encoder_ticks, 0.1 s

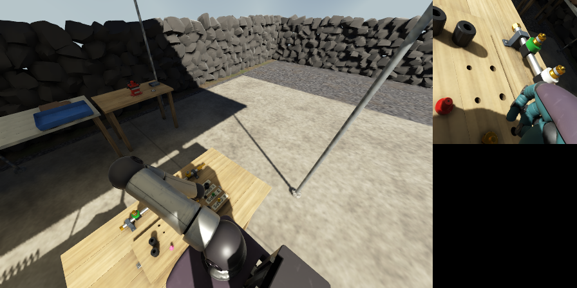R joints -15 71 -36 124 123 70 -165, 388 -12 27, 0 0 -100, 68 73 0, 19, tips 17 23 107, 17 70 108, 7 43 74, -10 40 66, -22 39 60. Torso joints 846. Base. Camera 0 94 885, 51 -53 -68, -72 -69 0
1875,2860,1643,3456,3443,2846,174,19,17,23,107,17,70,108,7,43,74,-10,40,66,-22,39,60,846,0,0,2048

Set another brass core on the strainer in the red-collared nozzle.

1885,2886,1654,3446,3458,2853,158,19,17,23,107,17,70,108,7,43,73,-10,40,66,-21,38,59,846,0,0,2048
